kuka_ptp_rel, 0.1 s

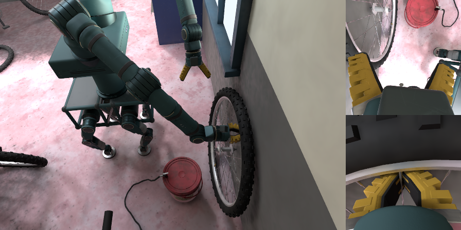R joints 48 93 11 56 -57 -55 11, 675 -434 559, 99 0 -13, -3 -98 -21, 0. L joints -14 75 18 90 -47 18 -28, 498 -204 691, 2 -44 -90, -100 2 -3, 82. Torso joints 18. Camera 432 -958 1388, -5 62 -78, 99 -4 -9

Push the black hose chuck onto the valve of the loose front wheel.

R: PTP_REL {A1 0.39, A2 -0.03, A3 -0.04, A4 0.66, A5 -0.04, A6 -0.94, A7 -0.45}
L: GRIP(81.2)
